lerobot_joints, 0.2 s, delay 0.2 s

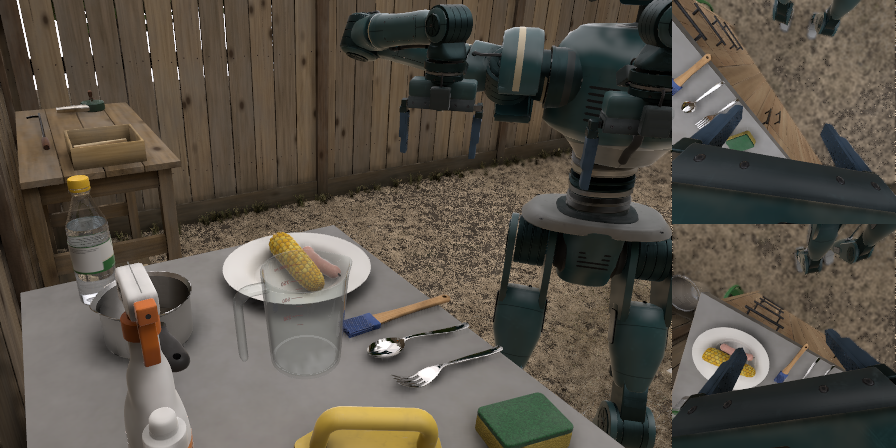R joints 44 103 -22 140 -66 97 -135, 244 -337 228, 0 0 -100, 0 100 0, 110. L joints 108 5 -88 85 -73 95 -99, 413 -54 250, 0 0 -100, 0 100 0, 110. Torso joints 468. Camera 1201 -253 502, -88 -25 -41, -28 96 1
{"right_j1.pos": 44.3, "right_j2.pos": 102.9, "right_j3.pos": -21.7, "right_j4.pos": 140.3, "right_j5.pos": -66.1, "right_j6.pos": 97.2, "right_j7.pos": -135.4, "right_grip.pos": 100, "left_j1.pos": 107.8, "left_j2.pos": 5.2, "left_j3.pos": -88.5, "left_j4.pos": 84.9, "left_j5.pos": -72.6, "left_j6.pos": 94.6, "left_j7.pos": -99.4, "left_grip.pos": 100, "t1.pos": 467.7}

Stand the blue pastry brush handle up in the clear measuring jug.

{"right_j1.pos": 40.6, "right_j2.pos": 97.6, "right_j3.pos": -18.5, "right_j4.pos": 140.0, "right_j5.pos": -71.6, "right_j6.pos": 98.8, "right_j7.pos": -127.5, "right_grip.pos": 64, "left_j1.pos": 107.8, "left_j2.pos": 9.9, "left_j3.pos": -88.1, "left_j4.pos": 90.5, "left_j5.pos": -72.4, "left_j6.pos": 94.6, "left_j7.pos": -98.4, "left_grip.pos": 100, "t1.pos": 467.6}
